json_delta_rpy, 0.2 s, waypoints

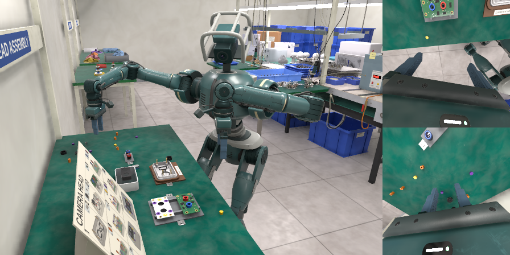R 503 -402 940, 0 0 -100, 87 49 0, 41. L 440 238 1006, 1 1 -100, -80 -60 -2, 110. Base. Camera 1231 717 1434, -74 -57 -36, -61 79 0

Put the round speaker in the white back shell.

{"right": {"position": {"x": 16.6, "y": -37.7, "z": -30.0}, "rotation": {"roll": 0.0, "pitch": 0.0, "yaw": -7.5}}, "left": {"position": {"x": -0.4, "y": -0.1, "z": 0.4}, "rotation": {"roll": -0.2, "pitch": 0.2, "yaw": -0.4}}, "base": {"forward": -0.2, "left": 0.1, "turn_left": 0.0}}
